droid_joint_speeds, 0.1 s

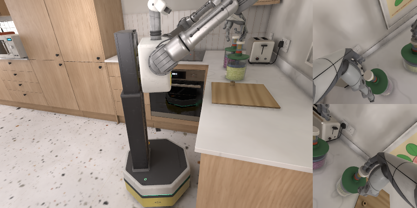R joints 124 33 -79 87 -92 94 -89, 541 90 1156, 3 0 -100, 98 -21 3, 56, tips 13 15 134, 26 87 136, 7 87 136, -11 43 71. L joints 84 78 -41 106 93 -88 31, 623 320 1204, 0 0 -100, -94 34 0, 104, tips 9 10 133, 25 -112 135, 6 -113 135, -11 -113 131. Torso joints 614. Base. Camera 52 -993 1311, -2 88 -47, 100 -1 -6

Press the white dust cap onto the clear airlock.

[-0.07, -0.02, -0.04, 0.08, -0.06, -0.06, 0.09, 0.46, 0.000, 0.000, 0.000, 0.002, -0.016, 0.000, 0.000, 0.000, 0.000, 0.000, 0.000, 0.000, 0.00, -0.01, -0.01, -0.02, -0.01, 0.00, -0.01, 0.00, 0.000, 0.000, 0.000, 0.000, 0.000, 0.000, 0.000, 0.000, 0.000, 0.000, 0.000, 0.000, -0.001, 0.000, 0.000, 0.00]
